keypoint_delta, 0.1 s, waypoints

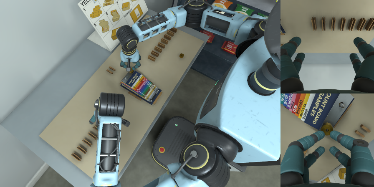R -52 718 480, 1 99 11, -100 0 2, 9, tips 18 -12 131, 19 13 130, -19 12 131, -19 -13 131. L -149 654 205, -29 94 18, -55 -1 -84, 98, tips 19 57 131, 19 -57 131, -19 -57 132, -19 57 131. Base. Camera 1674, -1 91 41, 100 1 0

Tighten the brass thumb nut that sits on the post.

R497500499472499517485499466t500500500i500500500m500501500r500500500 L500500499498500496503500504t500501500i500500500m500500500r500500500 B500500500
